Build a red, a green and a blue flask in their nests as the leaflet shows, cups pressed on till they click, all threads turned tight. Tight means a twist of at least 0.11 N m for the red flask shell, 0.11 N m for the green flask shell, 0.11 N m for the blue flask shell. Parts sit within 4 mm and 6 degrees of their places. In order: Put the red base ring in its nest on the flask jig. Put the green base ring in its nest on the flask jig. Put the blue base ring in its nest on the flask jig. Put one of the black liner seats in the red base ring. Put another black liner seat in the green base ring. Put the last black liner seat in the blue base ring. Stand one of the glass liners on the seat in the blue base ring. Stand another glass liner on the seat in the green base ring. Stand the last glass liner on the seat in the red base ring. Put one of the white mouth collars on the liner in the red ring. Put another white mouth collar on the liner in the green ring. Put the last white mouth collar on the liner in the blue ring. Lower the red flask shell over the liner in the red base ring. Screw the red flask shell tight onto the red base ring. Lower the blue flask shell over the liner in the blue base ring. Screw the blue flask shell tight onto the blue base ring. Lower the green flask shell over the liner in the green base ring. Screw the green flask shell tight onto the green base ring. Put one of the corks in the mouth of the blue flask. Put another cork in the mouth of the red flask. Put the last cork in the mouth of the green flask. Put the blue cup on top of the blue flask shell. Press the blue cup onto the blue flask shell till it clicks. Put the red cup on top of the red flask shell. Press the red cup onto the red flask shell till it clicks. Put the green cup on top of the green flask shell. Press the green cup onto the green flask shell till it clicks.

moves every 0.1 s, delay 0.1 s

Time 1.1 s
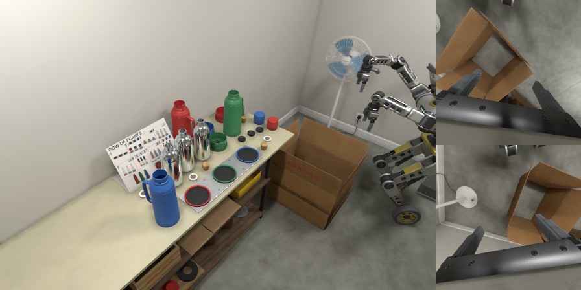C540 R767767742500600500483500401110e834727764 L744781640500600500483500401110e796738591

hold
R500499500 L500499500
R500495500e500495500 L500495500e500495500
R500489500e500489500 L500489500e500489500
R500484500e500484500 L500485500e500484500
R500481500e500481500 L500481500e500481500
R500477500e500479499 L500477500e500479501
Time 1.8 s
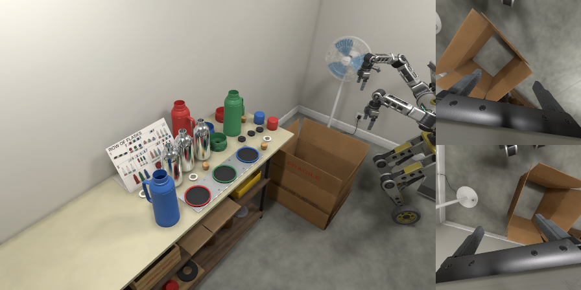C540 R767763742500600500483500401110e834723764 L744777640500600500483500401110e797734592

R500474500e500478498 L500474500e500478501
R500477499e500479499 L500477500e500479501
R500480500e500480500 L500480500e500479500
R500481500e500480501 L500480500e500480500
R500479500e500479500 L500479500e500479500
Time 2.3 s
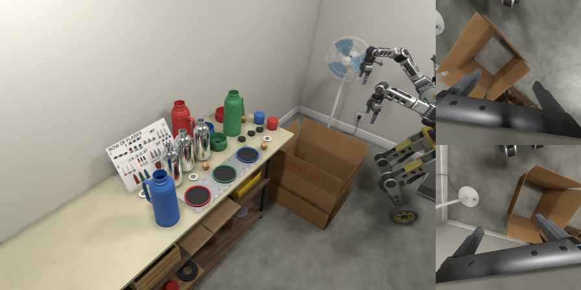C540 R767751742500600500483500401110e834711764 L744764640500600500483500401110e797723592

R500479500e500479500 L500479500e500479500
R500480500e500479500 L500480500e500479500
R500480500e500479500 L500479500e500479500
R500478500e500479500 L500479500e500479500
R500479500e500479501 L500480500e500480500
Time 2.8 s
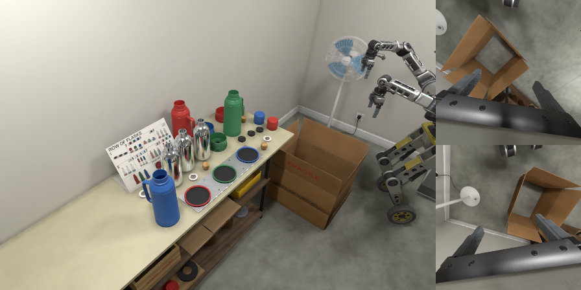C540 R767739742500600500483500401110e834700764 L744753640500600500483500401110e797711592

R500480500e500479500 L500480500e500479500
R500480501e500479500 L500479500e500479500
R500479500e500479500 L500478500e500479500
R500479500e500479500 L500479500e500479500
R500479500e500479500 L500479500e500479500
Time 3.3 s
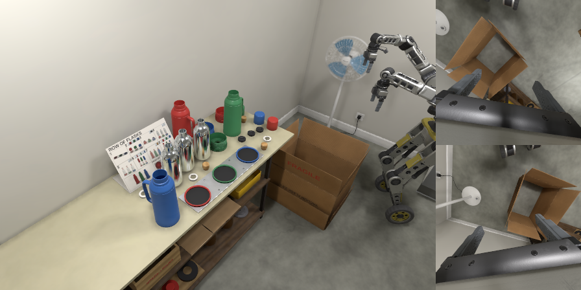C540 R767728742500600500483500401110e834688764 L744741640500600500483500401110e797700592

R500479500e500479500 L500479500e500479500
R500480500e500480500 L500480500e500480500
R500480500e500481500 L500481500e500481500
R500481500e500481500 L500481500e500481500
R500482500e500481501 L500482500e500481499
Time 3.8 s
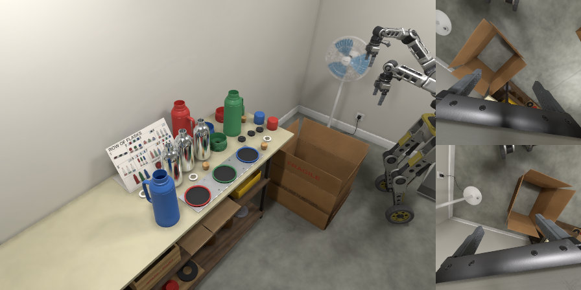C540 R767717742500600500483500401110e834677764 L744730640500600500483500401110e797689592

R500486500e500481502 L500486500e499481498
R500491500e500486502 L500491500e499486498
R500496500 L500496500
hold
hold
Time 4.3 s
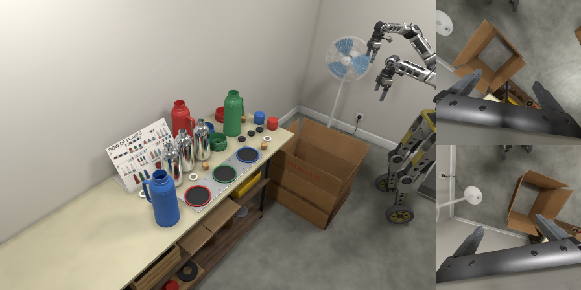C540 R767710742500600500483500401110e834669765 L744724640500600500483500401110e796681591

hold
hold
hold
hold
L498501500500500501500
L496504501500500503500
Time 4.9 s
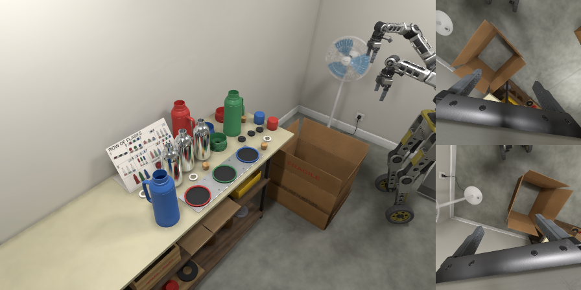C540 R767710742500600500483500401110e834670764 L744724640500600500483500401110e796681591

L494507502499500504500
L492509502499501506500e497507497
L490511504500501508500e496510495
L488512505500501509500e497511494
L486512506501501511500e497511494
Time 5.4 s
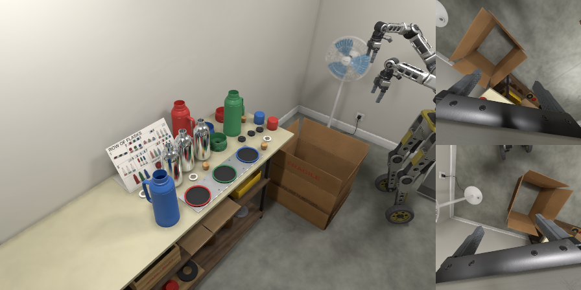C540 R767710742500600500483500401110e834669764 L740729641489599499482497402110e795684590

L485511508501502513500e497514493
L483510511502503515500e497515493
L482508514504504517500e498515492
L483505517505505519500e498516491
L484502520506506520500e498519490
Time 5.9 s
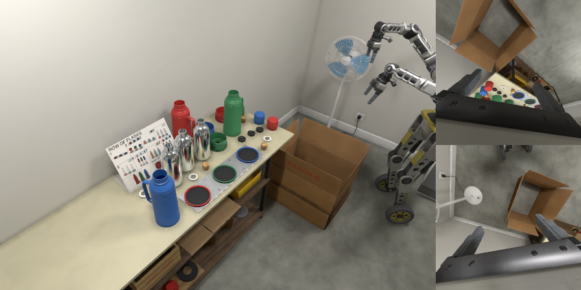C540 R767710742500600500483500401110e834670764 L731734647463593505478496402110e794691587

L485496523508507521500e499520489
L488490526510508523500e500520489
L491481528512510525500e502519487
L493471528512513527500e504516486
L495458526510515531500e505512487
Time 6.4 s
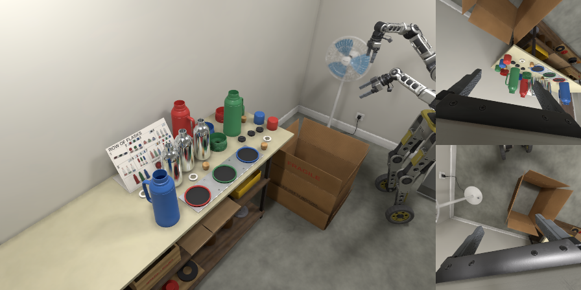C540 R767710742500600500483500401110e834669764 L724728661431566528464501407110e793701581

L497444523507518536500e507508486
L501432519502521541500e510500484
L508428514496522544500e512495483
L518431512490522545500e513491484
L527439511486521545500e513489486
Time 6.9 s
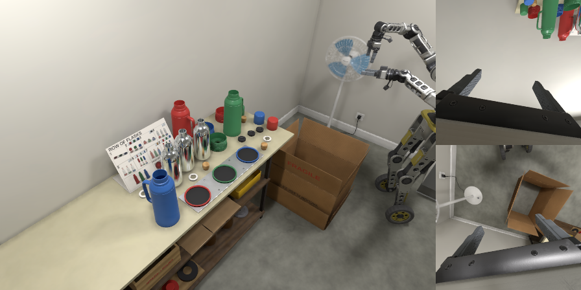C540 R767710742500600500483500401110e834670764 L726695671421508560441469426110e797703574

L536451510483521545500e515490484
L543465510480521544500e515491485
L548479508477520542500
L548492506474519541500
L546503503473519539500
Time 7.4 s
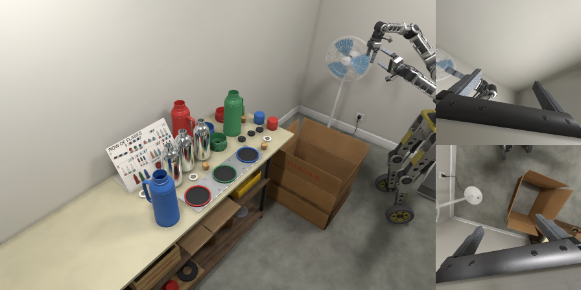C540 R767710742500600500483500401110e834669764 L748676676456484588472409469110e805698566

L542512499473518537500
L536518495473517534500
L530522490472516532500
L524525484472515530500
L517527478472513527500
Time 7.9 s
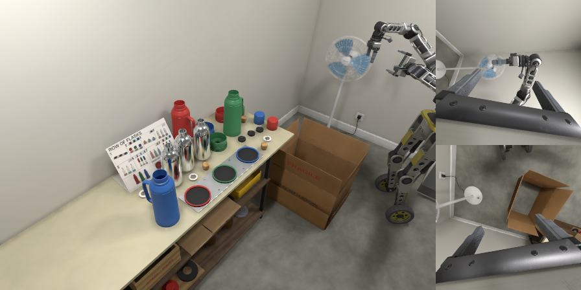C540 R767710742500600500483500401110e834669764 L768684673488516598535408519110e812693561

L512528474472512525500
L507528470472511522500
L503526467473510519500
L500522464475508516500
L498519463476507514500
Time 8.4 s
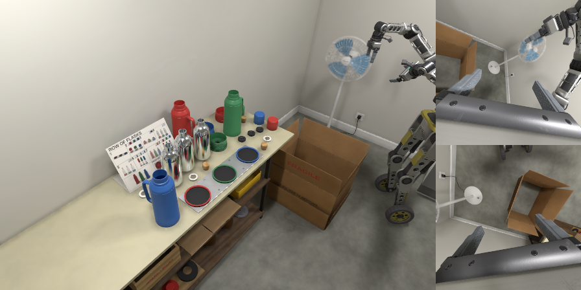C540 R767710742500600500483500401110e834669764 L772699657492558581574449544110e817690558

L497516463477505512500
L497513464479504510500
L497510466481504508500
L497507469483503506500
L498505472485502504500
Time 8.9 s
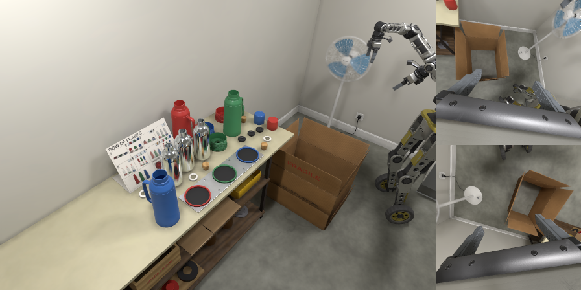C540 R767710742500600500483500401110e834669764 L770706639484581557585482550110e821689556

L498503476487501504500
L499502480490501503500
L499501485492500502500
L499501490495500501500
L500500495
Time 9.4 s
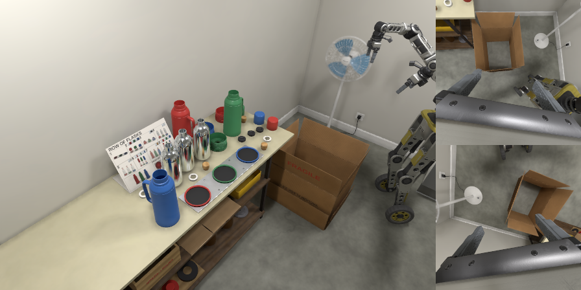C540 R767710742500600500483500401110e834669764 L769707627479590538586499551110e822689555

L500500498499500500500
hold
hold
hold
R500500500500501500500
R501500500499504500500
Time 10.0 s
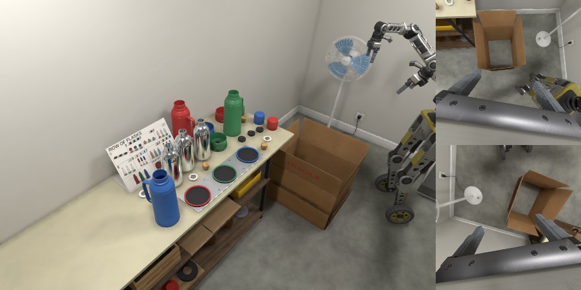C540 R767710742500600500483500401110e834669764 L769707626479591536586500550110e822689555

R502500501499507501500
R503500501499510501500
R504501502498513501500e504503508
R505501502497516501500e505505511
R506501502497519501500e507505511
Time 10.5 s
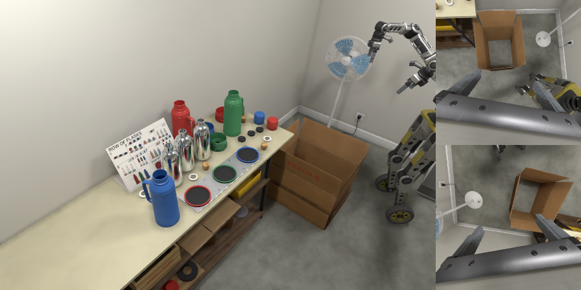C540 R768710742499600498468498405110e836670767 L769707626479591537586500550110e822689555

R507500502496521501500e508505512
R508499501495523501500e509505513
R508499502495526501500e510505514
R509499502495528501500e511506514
R510500502494529501500e513507515
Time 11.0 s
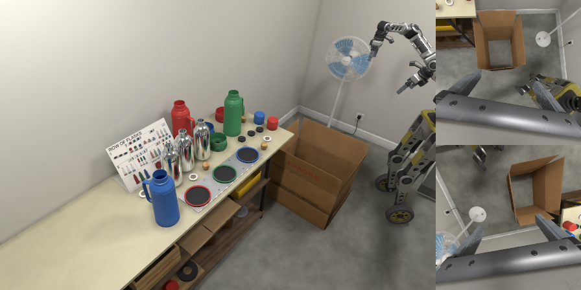C540 R771710743495600492437491423110e840673773 L769707626479591537586500550110e822688555

R510499501493530501500e513508515
R511498501492531500500e513509515
R511498501492532499500e513510514
R511499501492532499500e514510514
R511498501491531499500e515510513
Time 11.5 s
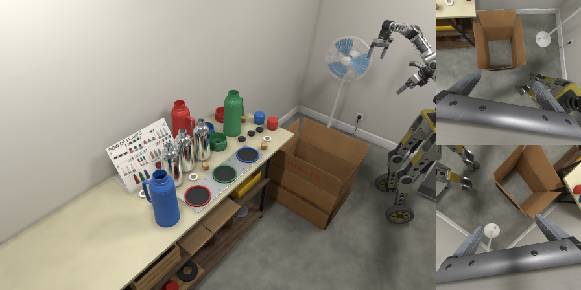C540 R778710744487598484404483476110e848677781 L769707626479591537586500550110e822689555

R511497501490530499500e515510513
R511498500490529499500e514510512
R511498500491528499500e513510511
R511498501491526498500e513510509
R510498501491524498500e512509508
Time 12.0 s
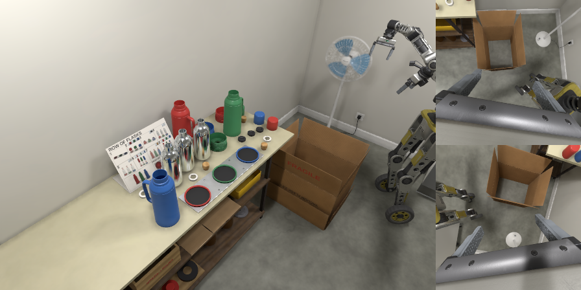C540 R784709744477595478407485533110e856682788 L769707626479591536586500550110e822688555

R508498500491521498500e510509507
R507498500492519499500e509508506
R507499500493517499500e508507505
R506499500495514499500e507505504
R505499500496510499500e505504503
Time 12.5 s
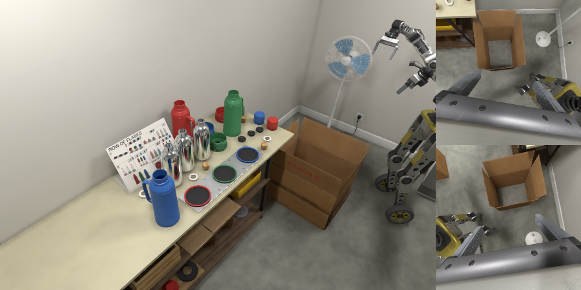C540 R788708744470592474427495568110e861687792 L769707626479591536586500550110e822689555

R503499500496507499500
R502500500498504499500
R501500500499502500500
R500500500
R500500500500500500500
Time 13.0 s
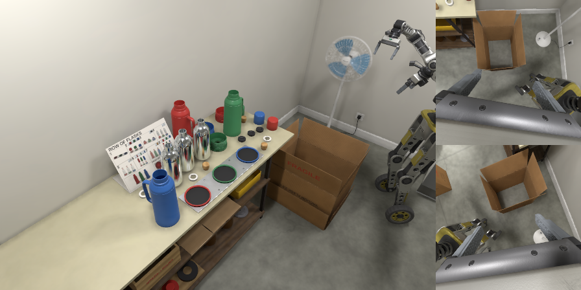C540 R790707744468591473435500576110e863689793 L769707626479591536586500550110e822689555

hold
hold
Re496505501
Re492510502
Re490512502
Re490513502
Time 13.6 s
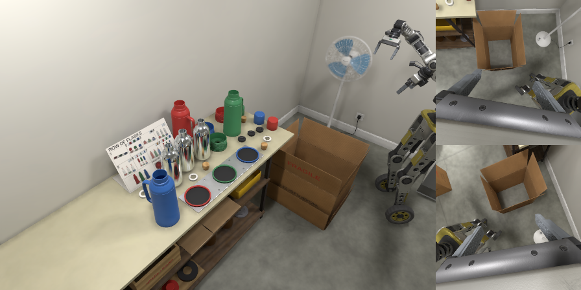C540 R790707744468591473436500576110e862691793 L769707626479591536586500550110e822689555

Re490513501
Re490513501
Re489512500
Re489513500
Re488513499
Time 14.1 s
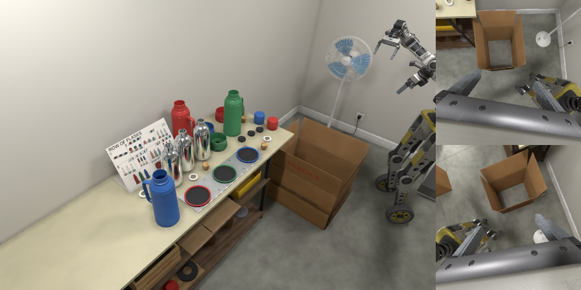C540 R790707744468591473435500576110e856698794 L769707626479591536586500550110e822689555

Re489513499
Re487514498
Re486514497
hold
hold
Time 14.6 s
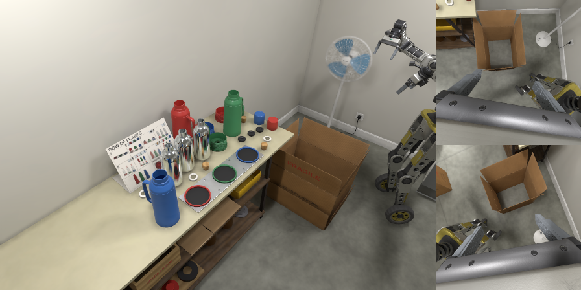C540 R790707744468591472435500576110e850705793 L769707626479591536586500550110e822688555

hold
R496502512500501500500
R492504525500504500460
R489508539499510501460
R487511547499515501460
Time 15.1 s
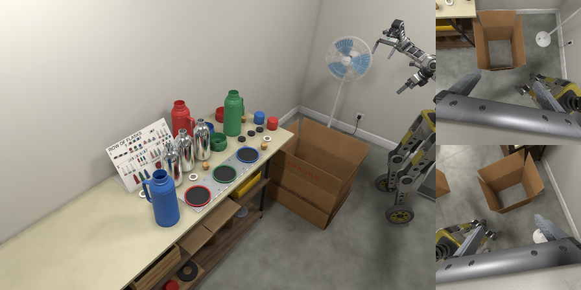C540 R787708751466590474439500579092e851706794 L769707626479591537586500550110e822689555

R487514551499517502465
R489515551500517502500
R492516551500517502500
R495518550499516502500
R500519546500515502500
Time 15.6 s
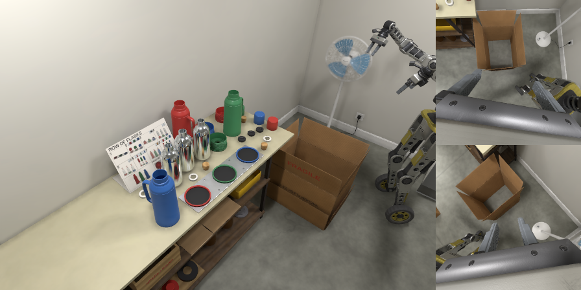C540 R782716779457589484466500594042e861711797 L769707626479591537586500550110e823689555

R506518539500514502500
R510514525500511501500
R510510514500507501500
R506505505
R502502501
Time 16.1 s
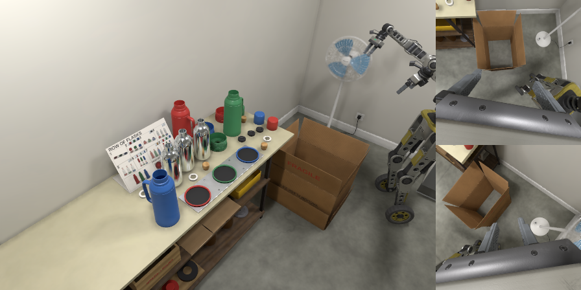C540 R786724794452588493485500599042e873713799 L769707626479591537586500550110e823689555

hold
R500500500
B500500501
B500500507
B500500519
R499500499 B500500532
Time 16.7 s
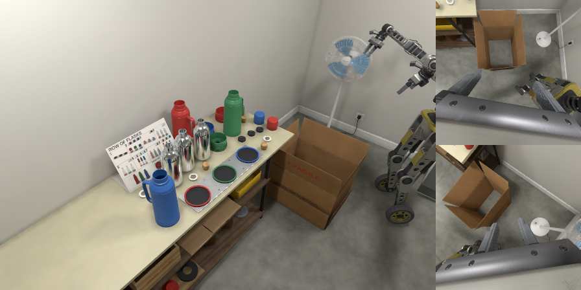C540 R784724792453588492483500599042e873713799 L770707624478591536586500552110e823688555

B500500545
R499500499 L500500498 B500500556
R499500499 B500500564
L501500499 B500500570
B500500574
